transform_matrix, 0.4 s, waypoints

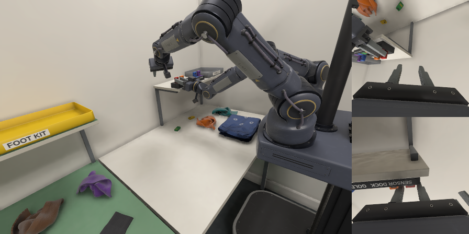R 665 50 369, 97 0 22, 0 100 -1, 34. L 666 199 434, 69 -44 -58, 53 85 0, 45. Base. Camera -5 784 563, 65 -65 -41, -73 -67 -9
right matrix: 0.225 -0.003 0.974 0.665 -0.006 1.000 0.004 0.050 -0.974 -0.007 0.225 0.369; gripper: 0.034
left matrix: -0.487 0.532 0.692 0.666 0.306 0.847 -0.435 0.199 -0.818 0.000 -0.576 0.434; gripper: 0.045
base: 0.000 0.000 0.000

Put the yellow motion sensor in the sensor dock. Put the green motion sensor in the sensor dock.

right matrix: 0.178 -0.003 0.984 0.622 -0.002 1.000 0.004 0.043 -0.984 -0.003 0.178 0.369
